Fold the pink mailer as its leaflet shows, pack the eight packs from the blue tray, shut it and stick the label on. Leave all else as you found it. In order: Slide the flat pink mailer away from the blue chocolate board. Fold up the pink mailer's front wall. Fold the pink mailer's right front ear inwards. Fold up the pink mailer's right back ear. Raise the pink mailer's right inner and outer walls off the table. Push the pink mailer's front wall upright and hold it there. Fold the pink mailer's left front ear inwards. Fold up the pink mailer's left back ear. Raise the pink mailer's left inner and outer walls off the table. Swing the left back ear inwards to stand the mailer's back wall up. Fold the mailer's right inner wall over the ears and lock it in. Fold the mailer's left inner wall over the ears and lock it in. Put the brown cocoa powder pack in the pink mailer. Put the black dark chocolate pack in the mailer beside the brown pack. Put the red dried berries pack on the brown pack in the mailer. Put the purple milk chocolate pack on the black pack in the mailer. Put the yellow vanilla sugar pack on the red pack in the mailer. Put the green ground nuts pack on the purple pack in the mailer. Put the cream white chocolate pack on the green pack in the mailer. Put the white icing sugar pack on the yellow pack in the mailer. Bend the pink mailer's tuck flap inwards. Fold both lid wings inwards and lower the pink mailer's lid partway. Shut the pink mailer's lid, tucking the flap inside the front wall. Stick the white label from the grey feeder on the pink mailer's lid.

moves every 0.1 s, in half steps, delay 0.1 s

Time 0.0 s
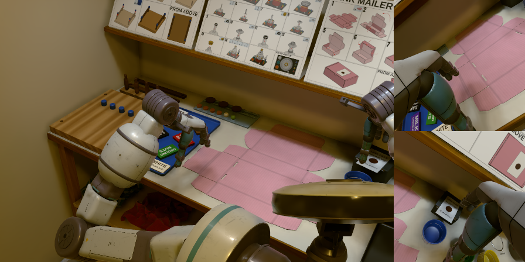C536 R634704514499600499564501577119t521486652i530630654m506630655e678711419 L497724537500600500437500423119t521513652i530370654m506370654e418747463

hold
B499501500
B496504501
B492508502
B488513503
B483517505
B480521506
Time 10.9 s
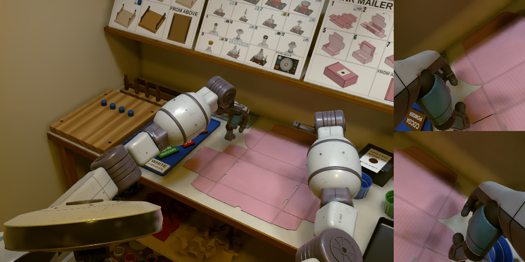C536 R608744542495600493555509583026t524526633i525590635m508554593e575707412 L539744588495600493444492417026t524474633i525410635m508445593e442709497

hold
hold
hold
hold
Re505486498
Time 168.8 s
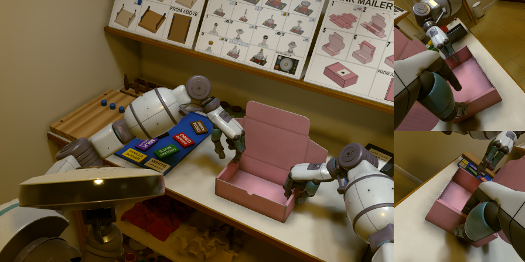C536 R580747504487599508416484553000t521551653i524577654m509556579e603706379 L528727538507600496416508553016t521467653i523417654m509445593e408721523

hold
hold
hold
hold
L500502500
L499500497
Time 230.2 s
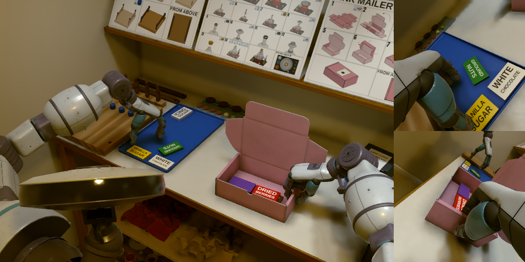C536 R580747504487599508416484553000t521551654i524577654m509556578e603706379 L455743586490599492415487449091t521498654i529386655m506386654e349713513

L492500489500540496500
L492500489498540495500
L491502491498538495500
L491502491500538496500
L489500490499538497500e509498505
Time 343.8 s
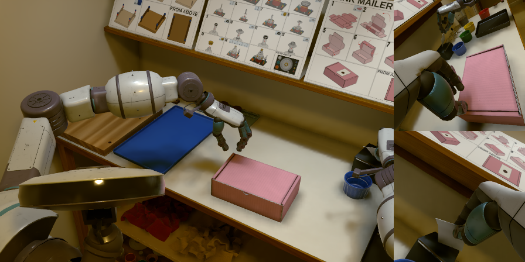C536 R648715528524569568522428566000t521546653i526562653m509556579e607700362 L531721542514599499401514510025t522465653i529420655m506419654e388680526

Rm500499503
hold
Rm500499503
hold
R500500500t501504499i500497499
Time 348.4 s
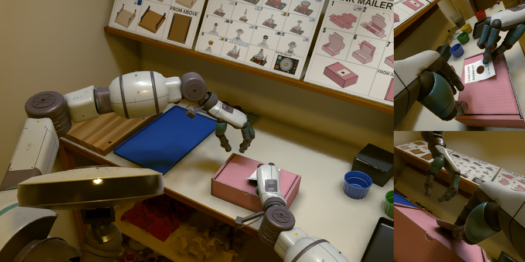C536 R553732510508563577506422563000t521546654i525563654m509555583e603727350 L536722539513599498402513517025t522465653i529420655m506419654e391681526

L597518446503532511500
L584520451503530508500
L568522459503526508500
L541528476503514504500e556510491
L515536492502504501500e517512497
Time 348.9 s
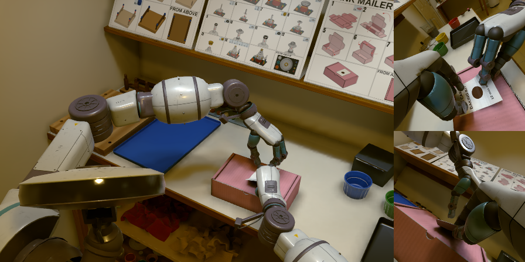C536 R553732510508563577506422563000t521546654i525563654m509555583e603727350 L558728527503600498410503543025t522465653i529420655m506419654e422683524

L499540502e499518502
L497538501e495518502
L500524500e497510501
Lm499500500
Ri501496498m500500501
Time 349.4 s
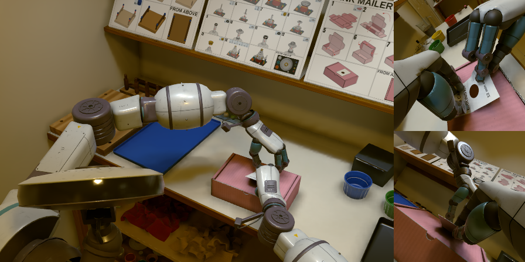C536 R553732509508563577506422563000t521546654i525563654m509555583e603727350 L559734526503600499410503543025t521465653i529420655m506419654e425686524

Rt502505498i501495498m500500499 Lt500500501
Rt502506498 Lm500500501
Ri501493498m500501498
Rt501503499i501497499m500500499
Rt500500501i500501500m500500501
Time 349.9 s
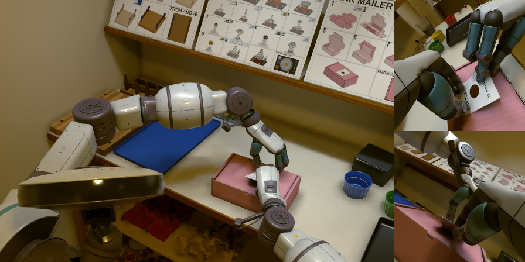C536 R553732509508563577506422563000t521546653i526562654m509555581e603727350 L559734526502600499410502543024t522464653i529420655m506420655e425685524

Rt500499500
Ri500501500
Rt500499500i500501500
Rt500498500i500502500 Lt499501500
Rt500495500i499506500m500500501
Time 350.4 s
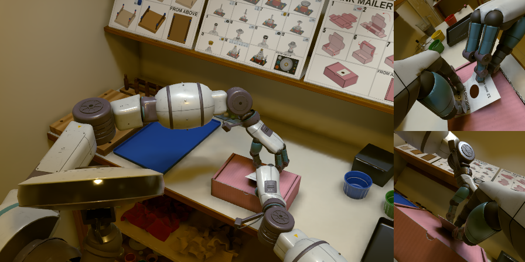C536 R553732509508563577506422563000t521544654i526564654m509555582e603727350 L559734526502600500410502543024t522464653i530420655m506420655e425685524

Rt500491499i498511500m500499505
Rt500491499i498511501m500500507
Rt500493499m500500506 Lm501499500
Rm500499504
Ri500502500m500500503
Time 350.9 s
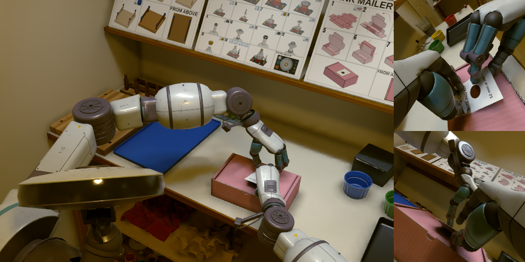C536 R553732510508563577506422562010t522535653i524576655m509555590e603727350 L559734526503600499410503543025t522465653i530420655m506419654e425685524

Rt499499500i500501500 Lt498501501
Rt499500500m500500502
Rt499501500m500500501 Lm499500500
Rt499502500
Rt499502500
Rt499502500
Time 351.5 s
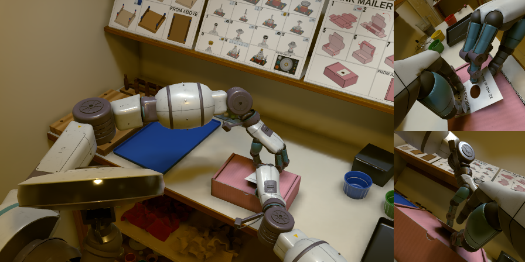C536 R553732510508563578506422562011t522535653i524578655m509554593e603727350 L559734526502600499410502543025t522464654i529420655m506419655e425685524

hold
Rt500501500
Rt500502500
R501504498
R500504491 Lt498502500
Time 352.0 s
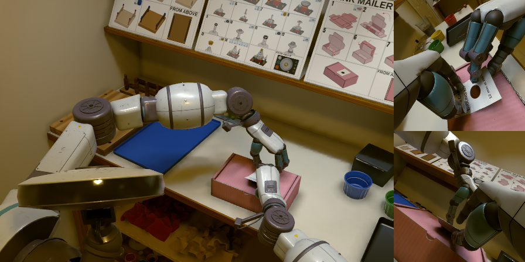C536 R553732509508563577506422563008t521537653i524578655m509554593e603727349 L559734526502600499410502543025t521464654i529420655m505419654e425685524

R500502487
R500502487
R500502487
R500502487
R498502486
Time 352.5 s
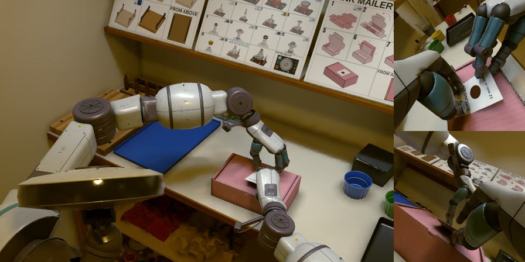C536 R552732506508563577506422563007t521539653i524578655m509554593e603727346 L559734526502600499410502543025t521465653i530420655m505419654e425685524

R495504484497498501500
R482506477488498501500
R467506467479496502500e513450496
R457506462472494501500
R455508461470494501500
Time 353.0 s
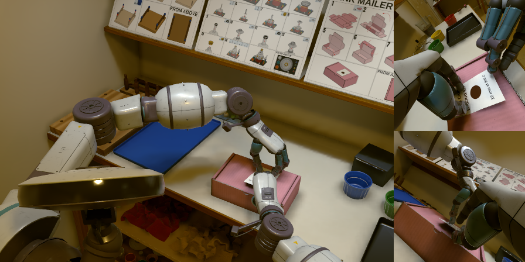C536 R548733499506569573506427568007t521539653i524578655m509554593e604721343 L559734526502600499410502543025t521465653i530420655m505419654e425685524

R467506472477494502500
hold
R500502500
hold
hold
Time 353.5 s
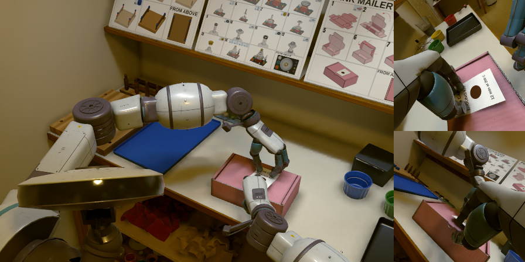C536 R541734492503579562503438579007t521539653i524578655m509554593e606714343 L559734526502600499410502543025t521465653i529420655m505419654e425685524

Lt499501500
R503504504
R504504506
hold
R503502504
hold
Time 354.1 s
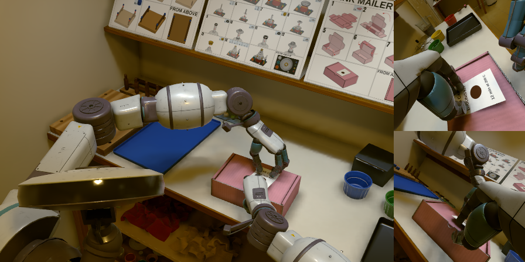C536 R541734493503579562503438579007t521539653i524578655m509554593e606714344 L559734526502600499410502543025t521465653i529420655m506419654e425685524

hold
R503526504 L503518508m501500500
R504548505 L507518513t499501501
R505558507e495526497 L509518514
R505554507e494524499 L510518516t496501501
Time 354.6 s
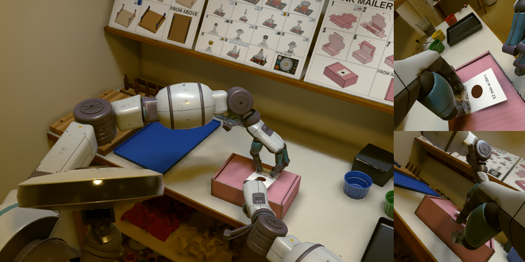C536 R541739493503579562503438579007t521539653i524578655m509554593e605717343 L559734527502600499410502543025t524465653i529420655m506419654e426686524

R508540511e495520502 L509520518t494500500
R509528514e497512505 L508520515m499500500
R507514513 L498520499t492500500
L487520482t491500500
R501502503500502500500 L480520474t492501500
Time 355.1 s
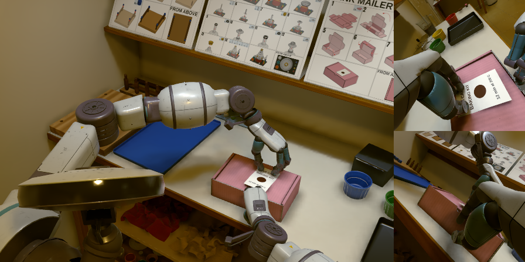C536 R543747495503579562503438579007t521539653i524578655m509554593e605721344 L560734528502600499410502543024t521464653i530420655m506419654e427686523

L478520468e467506508
R502502501 L479518467t503504501e468502506
L477518466e468504506
L477518466t508503501e470504505
L475518465t510503501e470506505
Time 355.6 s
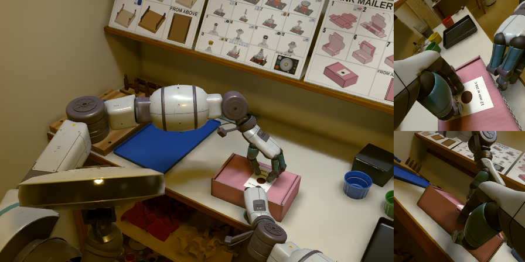C536 R543748495503579562504438579007t521539653i524577655m509554593e604721344 L555734520503600500410503543023t511463652i529420654m505419654e420685525

L477516466t512504502e469504504
L477516466t513504502e473506504
L477514466t512504502e471502503
L476516468
Ri499501500 L486514479t509504501
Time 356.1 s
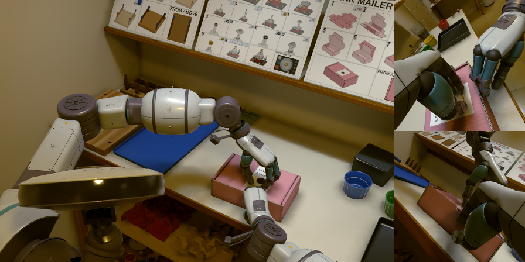C536 R543747495503579562504438579007t521539653i524577655m509554593e604721344 L549734511503600500410502543024t522464653i529420654m505419654e414683526

L493514492
Ri500501500
L498514499t503503501
hold
Lt502503501
Lt501503501
R500502500i499502500 Lt500503501
hold
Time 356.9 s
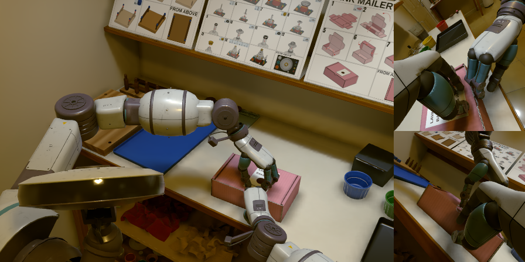C536 R543748495503579562504438579007t521538653i524577655m509554593e604721344 L548735509503600500410503543025t525465653i529420654m505419654e412683526

Lt500503501
Ri500499500 Lt499503501
hold
R509492482t500495500i499504500 L497500501t499507501i500496500m500496500
R526476450497498501500t500492500i499508500 L496476503t499511500i500492500m500493500
R542456441494494499500t500489500i498511500 L484458505498494495500t498516500i500490500m500490500
R551440457489488499500t500489500i498511500 L462452508498484490500i500489500m500489500e438476502
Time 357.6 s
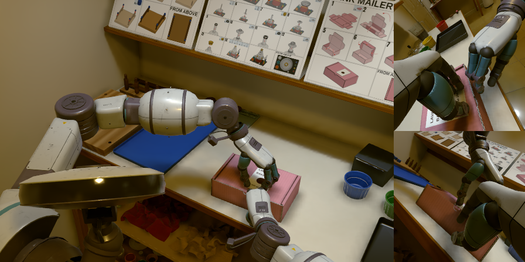C536 R545746490503579561504439579013t521534653i523582655m509554593e605718338 L548733509502600499410502543034t523471654i529416654m505416654e412682526

R554434474485484499500t500489500i499511500 L446464513497478487500t499508499i500489500m500489500
R555436485485484499500t500489500i499511500 L442474517497476487500t500507499i500489500m500489500
R553440489485486499500t501489500i500511500 L444478516497476487500t500508500i500489500m500489500
R555440490487486500500t500488500i500511500 L448476514499478488500t500509500i500490500m500490500
R553438489487486500500t500490500i500509500e498444486 L448476514499478488500t500507500e418484489
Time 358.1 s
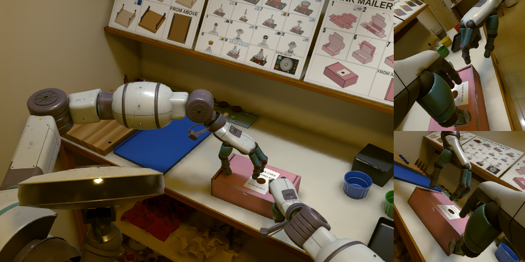C536 R559730482498586552493448585039t521517653i521600655m509554593e606698325 L535723512513599499404513525067t521486653i530398655m505398654e391678526

R554440487485486499500 L446476513499478488500
R558434487482484500500e500476500 L438474515497474487500
R563428487482482500500e503492508 L432472519498472486500
R543448491487486500500 L429470520498470486500
R516478495 L428470517497470485500
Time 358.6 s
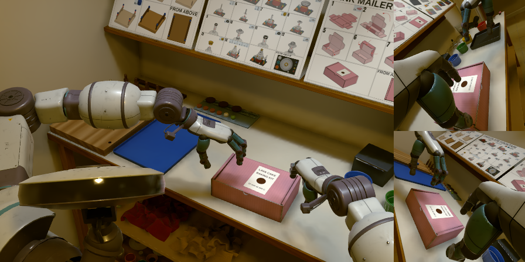C536 R575712478492592539480460589053t521507653i521608655m509554593e605689323 L520716517525597503403525502080t521492653i530392655m505392654e367675521

L428466517497470483500
L428470517498470486500e415508463
L452480511500480491500e444502473
Le480500490
hold
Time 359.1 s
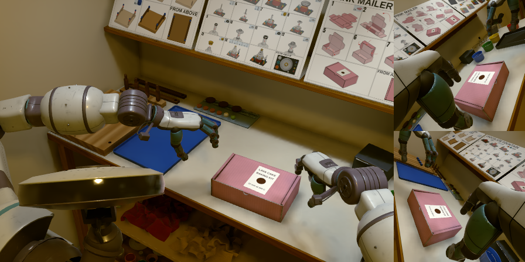C536 R576709477491593536477462590053t521507653i521608655m509554593e606688324 L502708521536593509410538477080t521493653i530392655m505392654e345678512

hold
L500500500500500500500
hold
hold
hold
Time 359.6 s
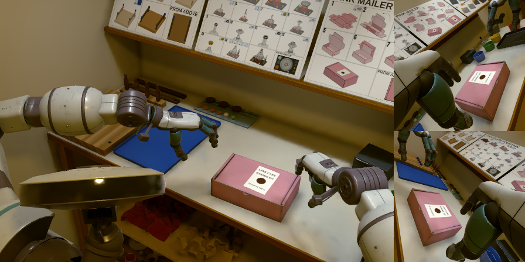C536 R577709477491593536477463590053t521507653i521608655m509554593e606688324 L502708521536593510410538477080t521493653i530392655m505392654e345678512

hold
hold
hold
hold
hold
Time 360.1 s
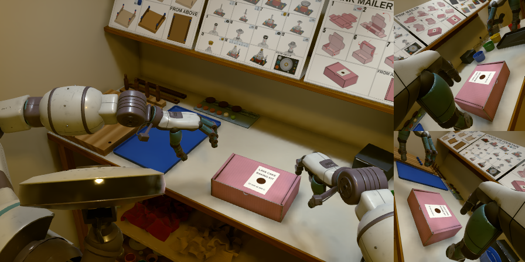C536 R577709477491593536477463590053t521507653i521608655m509554593e606688324 L502708521536593510410538477080t521493653i530392655m505392654e345678512

hold
hold
hold
hold
hold
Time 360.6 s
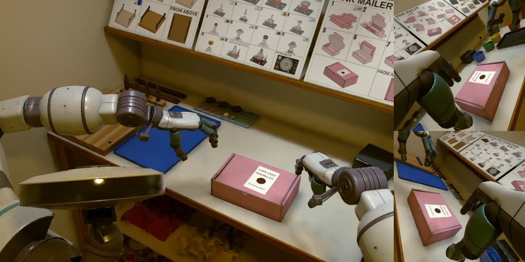C536 R577709477491593536477463590053t521507653i521608655m509554593e606688324 L502708521536593510410538477080t521493653i530392655m505392654e345678512

done
